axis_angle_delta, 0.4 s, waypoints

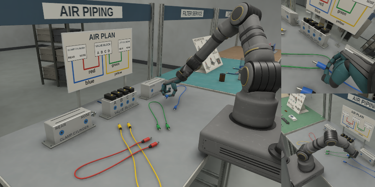R 476 -119 49, -8 34 -94, 99 15 -3, 0, tips 15 29 90, 16 46 91, 5 38 53. Base. Camera -39 773 450, 57 -74 -35, -79 -61 1

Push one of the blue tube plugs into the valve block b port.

position: 0.9 5.9 2.4; rotation: 0.01 0.10 -0.99 29.4; gripper: 0.1; thumb: 0.1 0.7 -0.3; index: 0.0 -0.7 -0.4; middle: 0.0 0.0 0.0
base: 0.0 0.0 0.0
